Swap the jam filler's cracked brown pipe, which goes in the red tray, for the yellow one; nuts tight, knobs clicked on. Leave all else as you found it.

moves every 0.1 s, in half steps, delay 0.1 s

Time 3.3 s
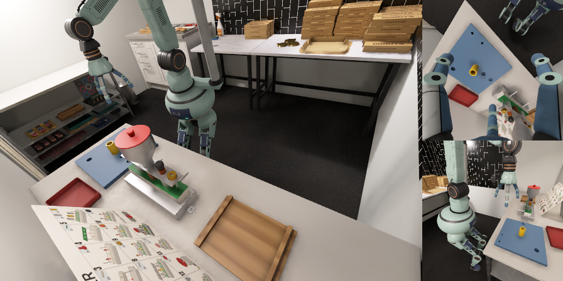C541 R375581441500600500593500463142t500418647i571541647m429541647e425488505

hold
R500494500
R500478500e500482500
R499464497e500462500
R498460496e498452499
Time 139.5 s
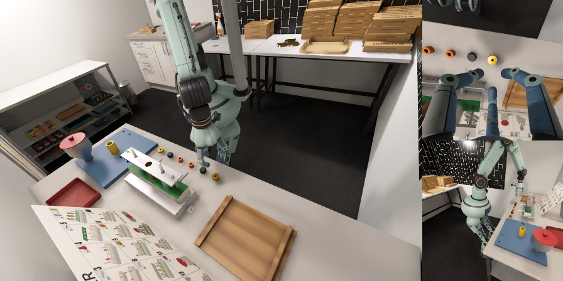C541 R478617361500600500553500415037t500473646i523513646m477513647e464495422

R436424491500542500500t500494500i506503500m495503499
R418442490500556500500t500482500i516509500m484509499
R408456488500564500500t500477500i520512500m480512500
R404468486500562500500
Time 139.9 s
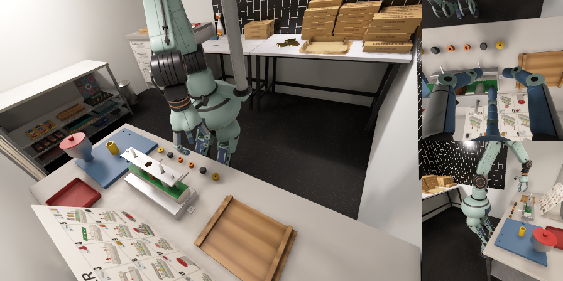C541 R465600359500600500527500404049t500467647i528516646m473516646e459489431

R404470486502560501500
R403470488502560501500
R401472487501560503500
R403474488499566502500
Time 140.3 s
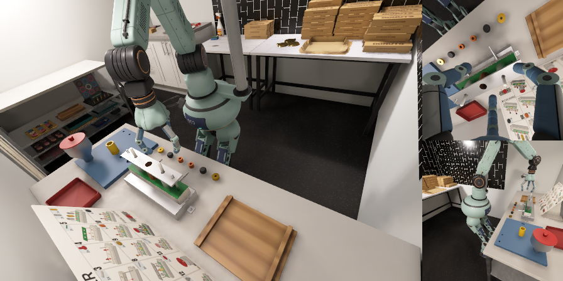C541 R444593356501600500481500402084t500450646i543525646m457525647e453490432

R412484489499564502500
R437520494499542502500
R464556495
R483558497
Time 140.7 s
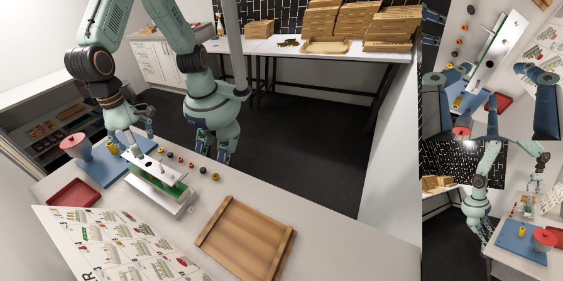C541 R426591354501600500442500418084t500449646i543525646m457525647e447492429

R496538500
R502520501
hold
hold
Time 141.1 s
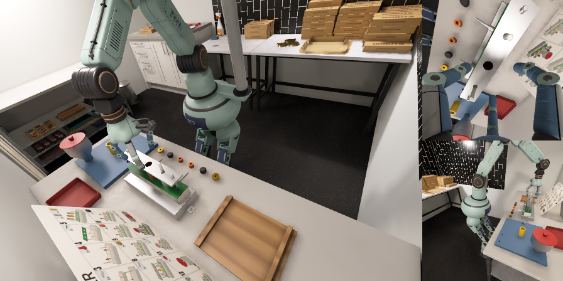C541 R424601354500600500442500419084t500449646i543525646m457525647e445495425

hold
hold
R502514501500502500500
R503530499
R503544499
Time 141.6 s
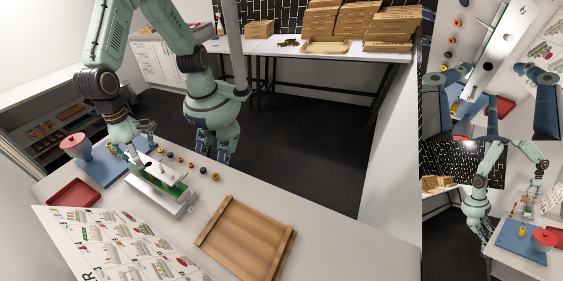C541 R424602354500600500441499419084t500449646i543525646m457525647e445495425

R503550499
R502544501
R500528500
R500516500
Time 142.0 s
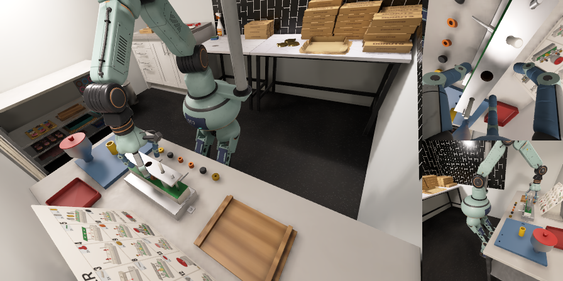C541 R425611353500600500441500419084t500449646i543525646m457525647e444498421

hold
hold
Rt500506500i495497500m505497500
Rt500512500i490494500m510494500
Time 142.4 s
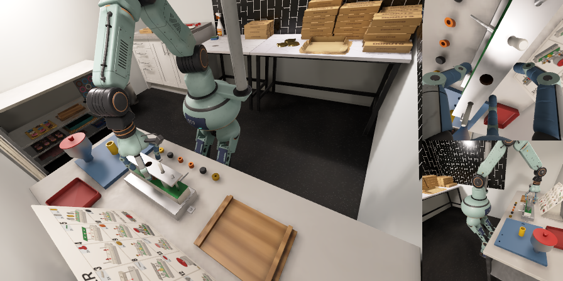C541 R425613353500600500441500419084t500450646i543525646m457525647e444499420

Rt500512500i490494500m510494500
Rt500512500i490494500m510494500
Rt500502499i497498499m503498499
Rt500508497i491493497m508494497
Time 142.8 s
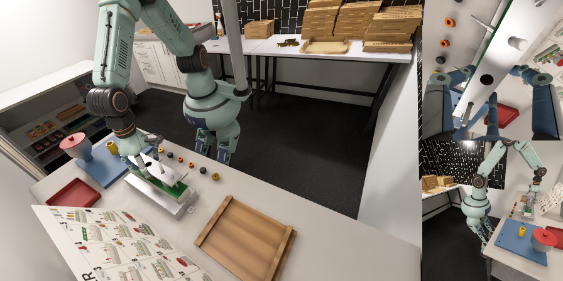C541 R425613353500600500441500419065t500459647i534521647m466521647e444499420

Rt500515496i485489495m515489495
Rt500517496i485488495m515489495
Rt500520495i486488495m514488495
Rt500521495i491487496m509487496
